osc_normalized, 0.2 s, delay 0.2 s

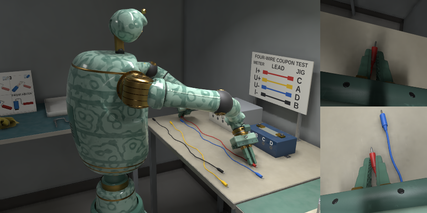R 553 -246 866, 2 -65 -76, -100 -3 0, 10. L 529 428 866, -3 66 -75, 100 4 0, 11. Base. Camera -219 -1173 1492, 34 89 -31, 93 -36 -2

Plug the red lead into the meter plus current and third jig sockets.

[0.009, 0.013, 0.067, 0.005, -0.008, 0.160, 1.00, 0.013, -0.038, 0.090, 0.001, 0.002, -0.166, 1.00, 0.002, 0.000, 0.000]
